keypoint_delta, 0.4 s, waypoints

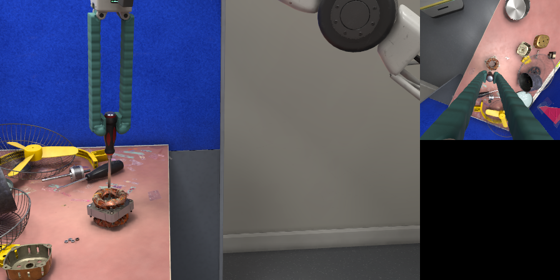R -237 373 1075, -9 99 4, -89 -6 -45, 25. Camera 1363, 0 36 93, 100 0 0

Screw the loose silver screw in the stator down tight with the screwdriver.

R499500499470496501533502503
